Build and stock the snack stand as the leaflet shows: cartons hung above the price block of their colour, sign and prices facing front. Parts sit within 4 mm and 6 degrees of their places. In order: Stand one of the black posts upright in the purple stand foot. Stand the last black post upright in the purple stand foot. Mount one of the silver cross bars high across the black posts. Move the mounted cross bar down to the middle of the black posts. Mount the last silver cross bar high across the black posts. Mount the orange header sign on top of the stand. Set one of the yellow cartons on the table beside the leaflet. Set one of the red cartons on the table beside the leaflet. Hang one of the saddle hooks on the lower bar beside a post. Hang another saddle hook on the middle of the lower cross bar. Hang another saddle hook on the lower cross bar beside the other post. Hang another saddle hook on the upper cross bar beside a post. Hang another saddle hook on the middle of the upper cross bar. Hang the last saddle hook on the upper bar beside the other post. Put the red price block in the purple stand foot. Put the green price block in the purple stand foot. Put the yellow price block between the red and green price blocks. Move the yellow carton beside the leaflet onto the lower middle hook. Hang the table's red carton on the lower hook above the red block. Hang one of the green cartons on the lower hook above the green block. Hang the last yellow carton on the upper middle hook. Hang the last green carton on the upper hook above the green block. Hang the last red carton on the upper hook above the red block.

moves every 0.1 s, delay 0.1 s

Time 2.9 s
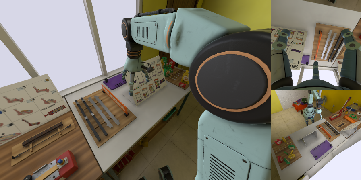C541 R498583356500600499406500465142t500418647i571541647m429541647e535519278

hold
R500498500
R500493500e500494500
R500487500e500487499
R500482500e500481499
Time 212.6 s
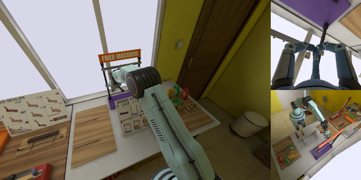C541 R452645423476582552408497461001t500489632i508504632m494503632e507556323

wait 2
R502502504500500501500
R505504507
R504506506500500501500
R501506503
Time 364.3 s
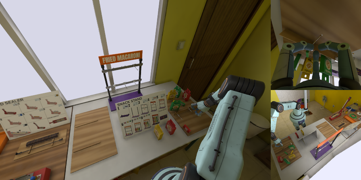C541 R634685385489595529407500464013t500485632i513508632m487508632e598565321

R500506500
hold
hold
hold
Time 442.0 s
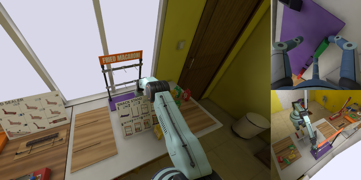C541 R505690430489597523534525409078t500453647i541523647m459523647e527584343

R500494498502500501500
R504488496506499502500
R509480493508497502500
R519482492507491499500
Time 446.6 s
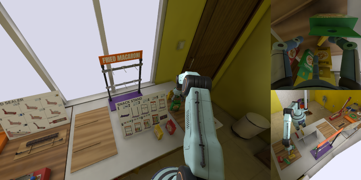C541 R602678417516598507414510550078t500453647i541523647m459523646e569574339

R500514499500505502500
R500516500
R500515501
R500515500
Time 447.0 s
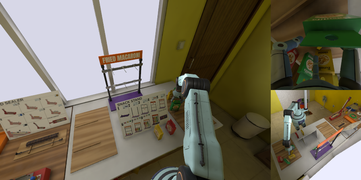C541 R602683416514599507417508555078t500453647i541523647m459523646e570578340

R500514500
R500514500
R500514500
R500510500
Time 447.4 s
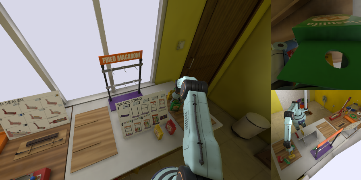C541 R602690416514599506417509555078t500453647i541523647m459523646e570582341

R500506500
hold
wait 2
Ri494496500m506497500
hold
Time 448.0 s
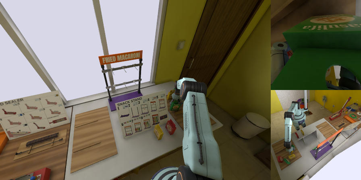C541 R602692416514599507417508555078t500453647i541523647m459523646e570584342

Ri494497500m506497500
Ri494497500m506497500
Ri493498500m506498500
Rm506499500
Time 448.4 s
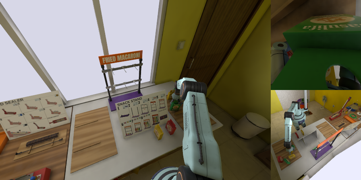C541 R602692416514599507417508555071t500453647i537520647m463520647e570584342

hold
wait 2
R500497500
R500492500
R500483500
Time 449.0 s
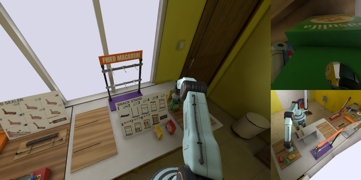C541 R602691416514599507417508555070t500453647i536520647m463520647e570584342

R500475500
R500470500
R500470500500500501500
R500470500
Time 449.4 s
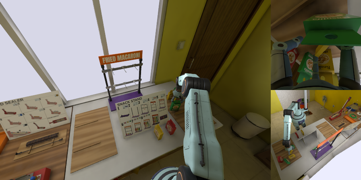C541 R602680416514599507417508555070t500453647i536520647m463520647e570577340

R500468501501501500500
R497463507503505500500
R492458514506510502500
R483457521510517505500
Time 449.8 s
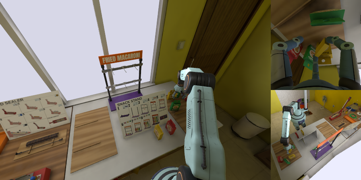C541 R601665419514599510420505559070t500453647i536520647m463520647e569568337

R475461524512524507500
R469469523512529510500
R467480518510531512500
R466490514507531513500
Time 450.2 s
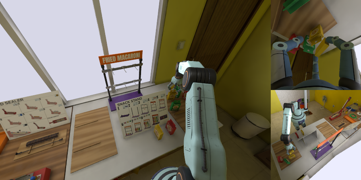C541 R589650429509597522448486584070t500453647i536520647m463520647e564562335

R466497511505531514500
R466503508503531515500
R466507504502531515500
R465512502500531515500
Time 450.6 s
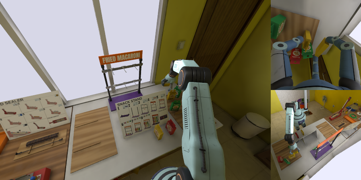C541 R575649433500597526496474596070t500453647i536520647m463520647e560561335

R465515500498531515500
R465519497497531515500
R467521495496531514500
R466522493495531513500
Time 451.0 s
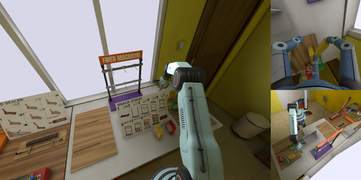C541 R559656432492596525545481587070t500453647i536520647m463520647e555562337

R466523492494531513500
R466523490493532513500
R468524488492532512500
R467524487491532511500
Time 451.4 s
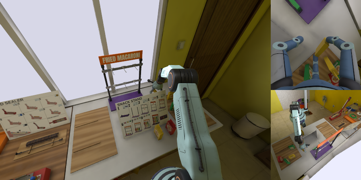C541 R544666428485597521582500557070t500453647i536520647m463520647e550565338

R467523486491531510500
R467521486491531509500
R467521485490532509500
R467519485490532509500
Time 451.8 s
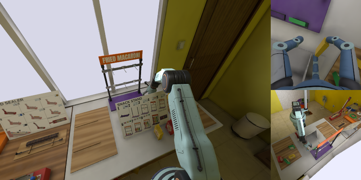C541 R530676422480597516598518512070t500453647i536520647m463520647e544567339

R468516485490532508500
R468512487491531507500
R467509488492531506500
R466505490492530506500
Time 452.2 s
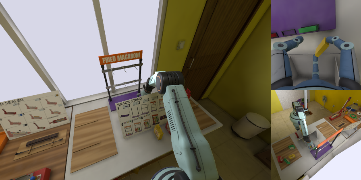C541 R516682416476596513589527463070t500453647i536520647m463520647e537569340

R465501492492530507500
R463496496493529507500
R462491501495528507500
R458488506497528508500
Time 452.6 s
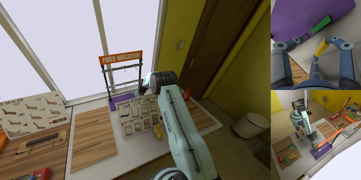C541 R500682414473595514562528426070t500453647i536520647m463520647e530568338

R458489511498525508500
R468501514499517506500
R479512513499510504500
R490513509
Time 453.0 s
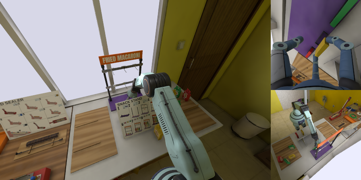C541 R485681419470593520533530410070t500453647i536520647m463520647e523570338

R497508505
R499504501
R500501500
hold
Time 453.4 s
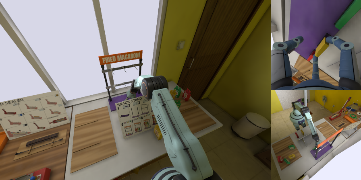C541 R483684420469593521531530410070t500453647i536520647m463520647e521575339

hold
hold
R500503500502501500500
R500506499503502500500
R500507499
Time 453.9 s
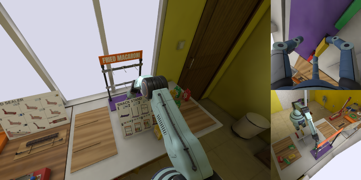C541 R483685420469592523530532410070t500453647i536520647m463520647e521575339

R500506499
R500505500
R501504500
hold
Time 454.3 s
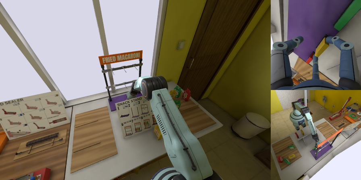C541 R483687420469592524529533410070t500453647i536520647m463520647e521576339

R502501499
R502501499500500499500
R501501500499500498500
R499501501498501496500
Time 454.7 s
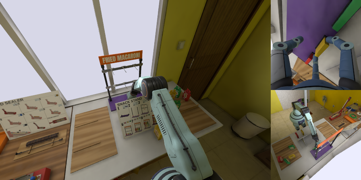C541 R484688420470593524529532410070t500453647i536519647m463520647e521576339

R498502501497501495500
R497502501497501495500
R497502501497501495500
R498502501
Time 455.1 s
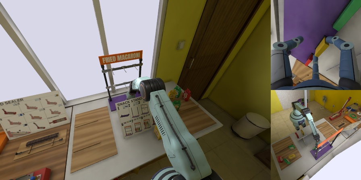C541 R483688420477595520530527408070t500453647i536519647m463520647e519579339

hold
hold
hold
hold
Ri497500500m503500500
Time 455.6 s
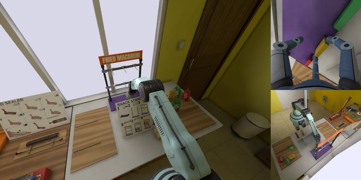C541 R483689420479596519530525408070t500453647i536519647m463520647e518580340

Ri499500500m500500501
Rt500498500i502501500m498501500
Rt500496500i503502500m497502500
Rt500499500i503502500
Ri504503500m496503500
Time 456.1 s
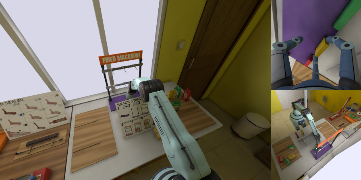C541 R483689420479596519530525408074t500451647i538520648m461521648e518580340

Ri504503499m497502499
Rm499502499
R500500501i501501499
R500500502i500501500
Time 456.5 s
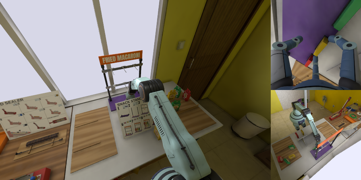C541 R483689420479596519530525408080t500451647i542523647m458523647e518580340

R499500502
hold
R500499500501500500500
R501497499502500500500
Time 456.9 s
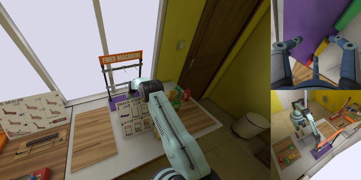C541 R482689421479596519530525408080t500452647i542524647m458524647e518581340

R501492497505500502500
R501486494509499504500
R502486493509500504500
R502490495507500503500
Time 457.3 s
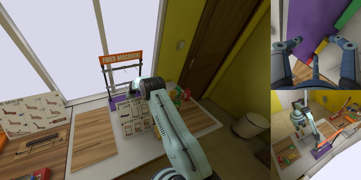C541 R483685420476593527530533411080t500452647i542524647m458524647e519574338

R502495498
R501498500501500500500
hold
hold
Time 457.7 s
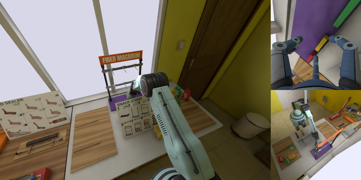C541 R483682419473591533529540413080t500452647i542524647m458524647e520568336

hold
R505495497499501500500t500490500i508505500m491505500
R512487493
R522471488498502500500
